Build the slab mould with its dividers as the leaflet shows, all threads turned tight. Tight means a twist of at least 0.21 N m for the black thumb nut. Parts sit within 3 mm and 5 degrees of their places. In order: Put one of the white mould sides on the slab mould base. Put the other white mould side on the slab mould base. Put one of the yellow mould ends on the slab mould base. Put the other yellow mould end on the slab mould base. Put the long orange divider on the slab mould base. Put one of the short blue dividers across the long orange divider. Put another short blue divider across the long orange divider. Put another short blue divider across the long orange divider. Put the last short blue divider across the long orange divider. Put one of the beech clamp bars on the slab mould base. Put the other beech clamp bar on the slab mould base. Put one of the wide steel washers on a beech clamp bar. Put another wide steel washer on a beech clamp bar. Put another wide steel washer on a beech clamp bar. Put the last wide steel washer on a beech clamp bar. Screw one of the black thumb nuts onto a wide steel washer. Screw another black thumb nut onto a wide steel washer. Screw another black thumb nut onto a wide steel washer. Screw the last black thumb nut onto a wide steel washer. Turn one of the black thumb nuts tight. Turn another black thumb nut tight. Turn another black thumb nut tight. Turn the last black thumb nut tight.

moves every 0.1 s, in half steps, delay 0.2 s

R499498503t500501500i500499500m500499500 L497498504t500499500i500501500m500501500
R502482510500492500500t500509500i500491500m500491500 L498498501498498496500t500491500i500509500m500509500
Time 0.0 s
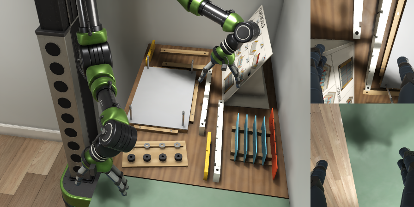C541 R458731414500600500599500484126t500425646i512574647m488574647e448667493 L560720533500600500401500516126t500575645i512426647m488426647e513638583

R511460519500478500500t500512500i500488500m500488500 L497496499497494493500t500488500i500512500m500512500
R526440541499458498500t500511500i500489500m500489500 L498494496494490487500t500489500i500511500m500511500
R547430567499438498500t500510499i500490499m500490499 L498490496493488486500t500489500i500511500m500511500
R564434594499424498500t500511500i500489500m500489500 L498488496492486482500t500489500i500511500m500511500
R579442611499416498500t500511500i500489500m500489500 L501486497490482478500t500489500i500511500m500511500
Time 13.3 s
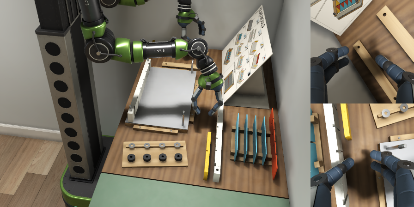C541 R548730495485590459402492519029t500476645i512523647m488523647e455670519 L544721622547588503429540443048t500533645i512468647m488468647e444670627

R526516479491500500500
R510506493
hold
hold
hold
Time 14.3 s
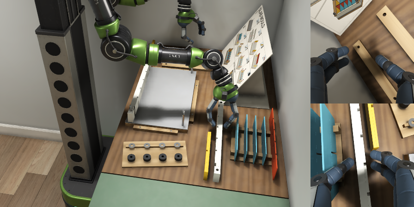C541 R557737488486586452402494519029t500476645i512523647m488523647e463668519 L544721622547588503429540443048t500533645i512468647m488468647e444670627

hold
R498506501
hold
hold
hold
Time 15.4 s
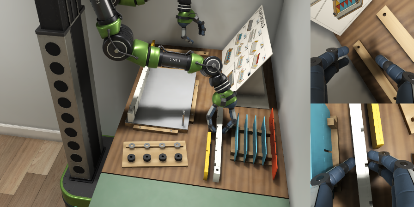C541 R557742488486586452402495519020t500481646i512518647m488518647e464668519 L544721622547588503429540443048t500533645i512468647m488468647e444670627

Rt500505499i500497499m500497499
Rt500516494i500491496m500491496
Rt500526488i500484492m500484492
Rt500527486i500481491m500481491
R498488501i500480491m500480491
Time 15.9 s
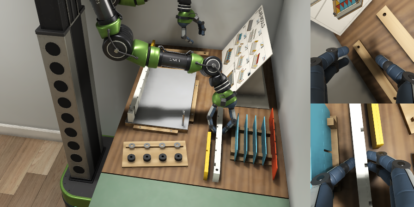C541 R557742488486586452402494519015t500482645i512514646m488514646e464668519 L544721622547588503429540443048t500533645i512468647m488468647e444670627

R498472501t500525488
R503452507
R511434519
R522420547
R530418583498500501500
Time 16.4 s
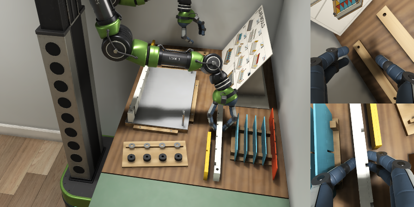C541 R557738489486587452402495519014t500483644i512514646m488514646e463668519 L544721622547588503429540443048t500533645i512468647m488468647e443670627

R522422618
R505430643496500502500
R477436654
R449442654
R423450647498502501500
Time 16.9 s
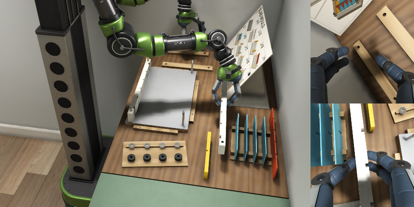C541 R561724508486586451402494518014t500483644i512514646m488514646e466668523 L544721622547588503429540443048t500533645i512468647m488468647e443670627

R402458636
R394468622498502501500
R390478604
R400488584498500501500
R414500562
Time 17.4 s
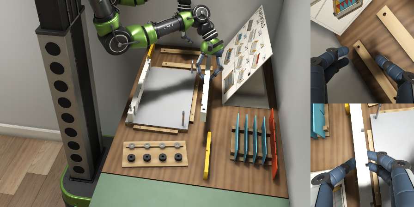C541 R545715536486585450402495519014t500483644i512514646m488514646e460669528 L544721623547588503429540443048t500533645i512468647m488468647e443670627

R437506540
R462506522
hold
hold
R497500499498500501500
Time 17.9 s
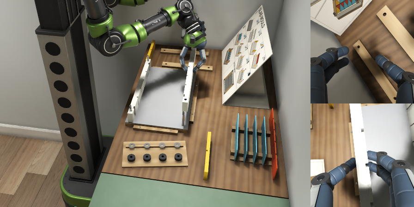C541 R531715547486585449402495519014t500483644i512514646m488514646e452670528 L544721623547588503429540443048t500533645i512468647m488468647e444670627

hold
R497498499
R497498499
R497502499499502503500
R497508499
R499514498498502505500
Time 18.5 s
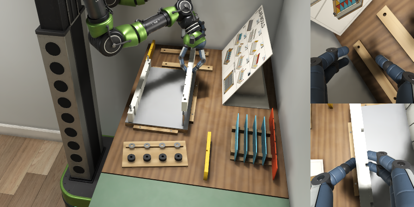C541 R531715547485585449402494519014t500483644i512514646m488514646e452670528 L544721623547588503429540443048t500533645i512468647m488468647e444670627

R499516498
R499516498497500504500
R497516499t500524489i500479490
R498518501
R498520501
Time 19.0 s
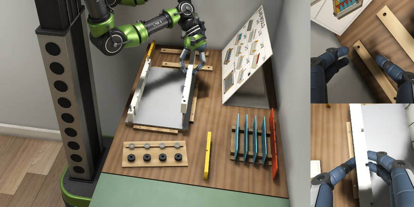C541 R531719546482584448402492520014t500483644i512514646m488514646e454670529 L544721623547588503429540443048t500533645i512468647m488468647e444670627

R498524501
R497522499
R497516499
hold
hold
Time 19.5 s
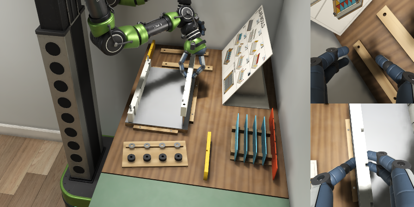C541 R531723547482583448402492520014t500483644i512514646m488514646e454670529 L544721623547588503429540443048t500533645i512468647m488468647e444670627

hold
hold
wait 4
R497514499502500499500
R497532499
R497550499
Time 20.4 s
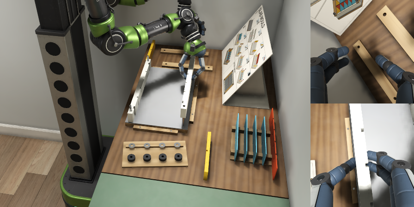C541 R531724547482584448402492520014t500483644i512514646m488514646e454670529 L544721623547588503429540443048t500533645i512468647m488468647e444670627

R499554498
R499554498
R497548499
R497534499
hold
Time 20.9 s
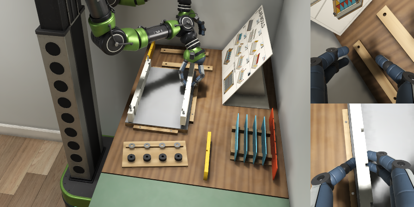C541 R532735546482584449402492520014t500483644i512514646m488514646e455670529 L544721623547588503429540443048t500533645i512468647m488468647e444670627

hold
hold
hold
R497500499t500512495i500489495m500489496
Rt500499500i500499500m500499500
Rt500498500i500501500m500501500
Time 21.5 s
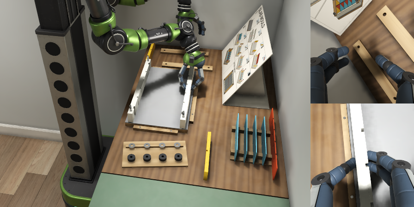C541 R531737546483584449402492520015t500483644i512515646m488515646e455670530 L544721623547588503429540443048t500533645i512468647m488468647e444670627

Rt500498500i500503500m500503500
Rt500497500i500504500m500504500
Rt500492500i500510500m500510500
Rt500489500i500510500m500511500
Rt500493501
Ri500505500
hold
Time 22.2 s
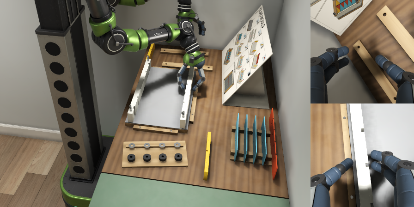C541 R531737546483584448402492520037t500472645i512526646m488526646e455670530 L544721623547588503429540443048t500533645i512468647m488468647e444670627

Ri500501500
hold
R497488499
R497466499
R499442498505506496500
R499424494514516491500
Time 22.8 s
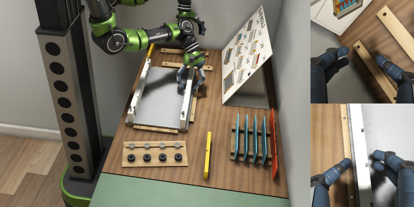C541 R531737546483584449402492520039t500471645i512528646m488528646e455670530 L544721623547588503429540443048t500533645i512468647m488468647e444670627

R500418485526534481500
R500422471540552472500
R500434458549568468500
R501446451556576463500
R501458446557582462500
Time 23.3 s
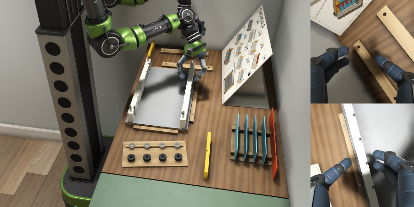C541 R532723544484592465407498537039t500471645i512528646m488528646e451670526 L544721623547588503429540443048t500533645i512468647m488468647e444670627

R501466445555584461500
R502472442555586461500
R502476442553586462500
R502480442553588462500
R500482443551588463500
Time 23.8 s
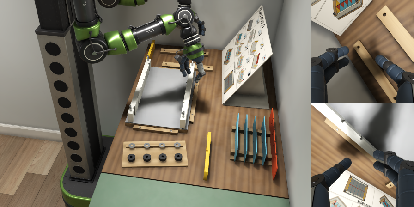C541 R533715535503600509441494581039t500471645i512528646m488528646e441671519 L544721622547588503429540443048t500533645i512468647m488468647e444670627

R500486443549590464500
R500488443549590464500
R501492445550590466500
R501494445548590466500
R500496447548592466500
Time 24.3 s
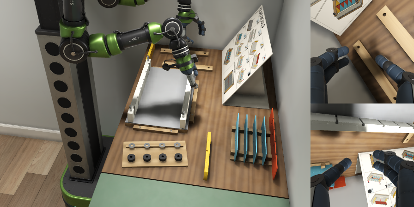C541 R534712523544584530499467594039t500471645i512528646m488528646e424670518 L544721622547588503429540443048t500533645i512468647m488468647e444670627

R500498447546594467500
R500498449546594467500
R502498448547594469500
R502500448547594469500
R503502450546596472500
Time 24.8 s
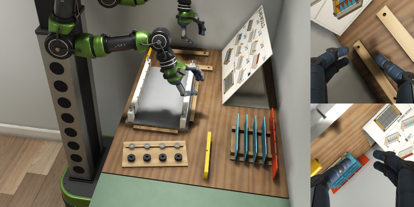C541 R536711512577562515540435564039t500471645i512528646m488528646e414668521 L544721622547588503429540443048t500533645i512468647m488468647e444670627

R505504449546596472500
R506504451546596472500
R506504451546596472500
R506504451547596473500
R508506450546596476500
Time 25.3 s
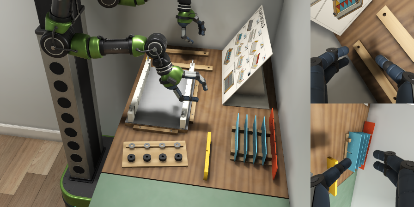C541 R537711501586546477549413507039t500471645i512528646m488528646e412667521 L544721622547588503429540443048t500533645i512468647m488468647e444670627

R508506450546596476500
R508508452546596476500
R510508451548596475500
R509510449549596477500
R511508448549596477500
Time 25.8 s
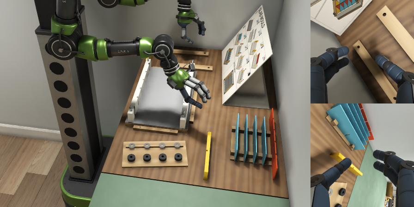C541 R539712491568546443525412458039t500471645i512528646m488528646e418669520 L544721622547588503429540443048t500533645i512468647m488468647e444670627

R511510448550596479500
R511510448550596479500
R509512449550594479500
R509514447550594479500
R509516447552594478500
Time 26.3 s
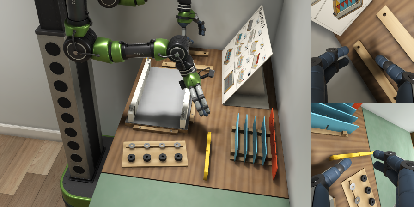C541 R541715480532561428474432431039t500471645i512528646m488528646e431671520 L544721622547588503429540443048t500533645i512468647m488468647e444670627

R510518447552594478500
R510520447553594477500
R509522447554594479500
R507526448554592479500
R505532449554590479500
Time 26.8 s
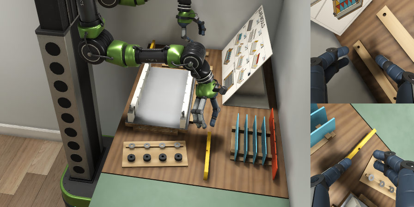C541 R542720469497585448420466451039t500471645i512528646m488528646e448671516 L544721622547588503429540443048t500533645i512468647m488468647e444670627

R505538454552586480500
R503542459550580479500
R502544466544572481500
R500546476539560484500
R500540485528544489500
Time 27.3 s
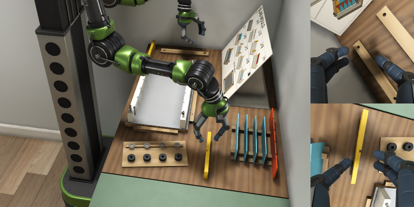C541 R543728461489599487401489497039t500471645i512528646m488528646e456670510 L544721622547588503429540443048t500533645i512468647m488468647e444670627

R499524494516526492500
R499510498
R498502501
hold
hold
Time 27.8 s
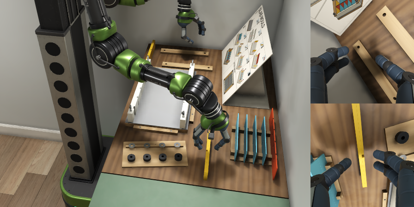C541 R544733459493600501401493516039t500471645i512528646m488528646e457669508 L544721622547588503429540443048t500533645i512468647m488468647e444670627

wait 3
R499498503
hold
hold
R499510503t500505500i500495500m500496500
R499524503
R499534503t500505500m500496500
R499538503t500505500i500495500m500496500
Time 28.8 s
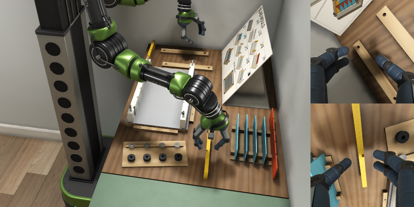C541 R544734459493600501401493516038t500472646i512527646m488528646e457669508 L544721622547588503429540443048t500533645i512468647m488468647e444670627

R498536501t500505500i500495500m500496500
R498530501t500505500i500495500m500496500
R496518502t500505500i500495500m500496500
R498508501500500500500t500505500i500495500m500496500
Rt500505500i500495500m500496500
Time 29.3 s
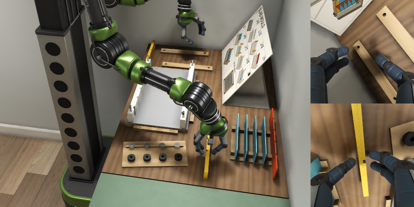C541 R544741460493600501401493516022t500481645i512519646m488521646e458669507 L544721622547588503429540443048t500533645i512468647m488468647e444670627

Rt500505500i500495500m500496500
Rt500505500i500495500m500496500
Rt500505500i500495500m500496500
Rt500499500i500500499m500496501
R496496502t500499499i500500499m500496500
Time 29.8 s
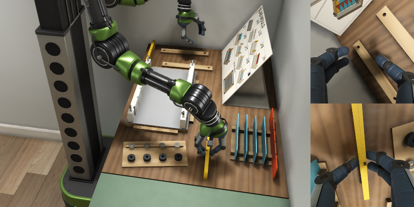C541 R544742460493600501401493516011t500487646i512514647m488516646e458669507 L544721622547588503429540443048t500533645i512468647m488468647e444670627

R496482502500498500500t500503499i500498499m500500499
R496462502496496500500t500514495i500490497m500494497
R494440505488490497500t500523489i500483493m500487494
R489422510479482497500t500528484i500477489m500480491
R477404522464468499500t500526485
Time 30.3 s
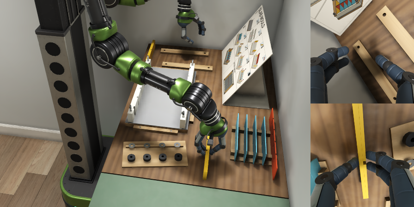C541 R544740460493600501401493515008t500488646i512513647m488514646e458669508 L544721622547588503429540443048t500533645i512468647m488468647e444670627

R465392530451454503500t500524486i500477489m500479490
R453392542442440507500
R444398546435432513500
R438412551433426518500
R436424552432424521500
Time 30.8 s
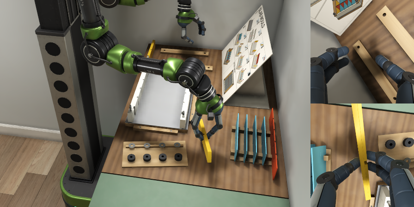C541 R538720464496595470401493489006t500490644i512513647m488513646e443671517 L544721622547588503429540443048t500533645i512468647m488468647e444670627

R435438550434422524500
R435446550435422526500
R437454549434420529500
R439460549435420531500
R440466546436420532500
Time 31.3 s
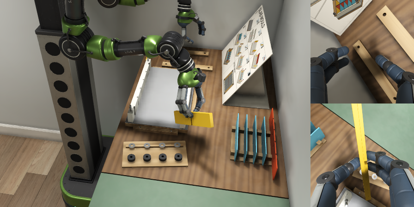C541 R526706473511572432422464449006t500490644i512513647m488513646e421669523 L544721622547588503429540443048t500533645i512468647m488468647e444670627

R442472545438418533500
R443476542439418535500t500523487i500476488
R446480541439418535500
R448482540440418537500
R452486538441418539500
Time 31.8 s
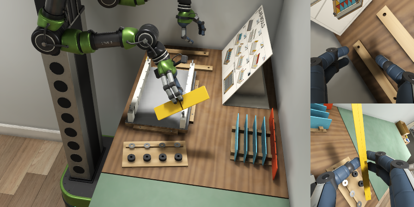C541 R516699481538547420462429440006t500490644i512513647m488513646e402663522 L544721622547588503429540443048t500533645i512468647m488468647e444670627

R453488537442416541500
R457492536444416541500
R461494534447418542500
R466498531450422543500
R470500530452424544500
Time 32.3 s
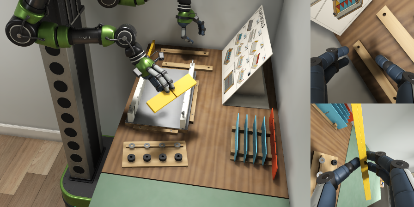C541 R507696489571531436513406468006t500490644i512513646m488513646e385653519 L543721622547588503429540443048t500533645i512468647m488468647e444670627

R472502526454426544500
R476504524457428545500
R478506524458428546500
R481510525459426550500
R485514525458424553500
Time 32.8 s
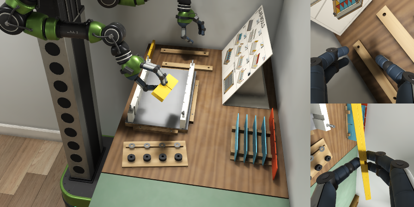C541 R502696495586539468546412515005t500490644i512513646m488513646e377647526 L543721622547588503429540443048t500533645i512468647m488468647e444670627

R487520524460422556500
R491524524460420561500
R495530522462422566500
R499538521464422570500
R504548518468426573500
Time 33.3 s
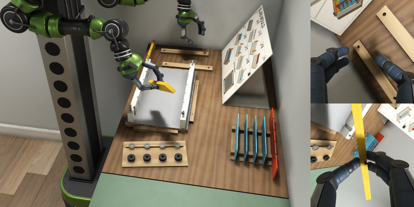C541 R498700501576565497552442563005t500490644i512513646m488513646e381649531 L543721623547588503429540443048t500533645i512468647m488468647e444670627

R508558516473430574500t500523488i500475487
R511570515477438575500
R512578512483448572500
R511578508489462561500
R507568506493476547500
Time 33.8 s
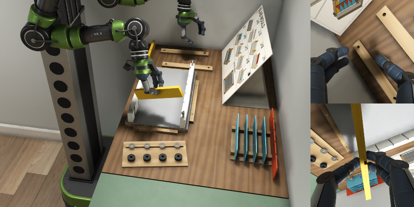C541 R498711505534594509530481594006t500490645i512512646m488513646e399662521 L543721622547588503429540443048t500533645i512468647m488468647e444670627

R504546503497488530500
hold
R498508501500498504500
hold
hold
